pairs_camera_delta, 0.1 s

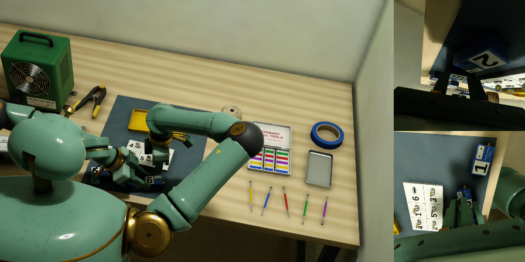R -116 111 1626, -9 70 71, 11 71 -69, 8. L -158 152 1644, 61 49 62, -12 -72 69, 34. Camera 1310, 9 -70 -71

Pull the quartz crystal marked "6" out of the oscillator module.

R: position x=+4 y=-18 z=+5 rotation rx=-0.4 ry=+2.8 rz=+2.9 grip=-3 | L: position x=-3 y=-5 z=-6 rotation rx=+0.0 ry=-0.7 rz=-0.7 grip=+18
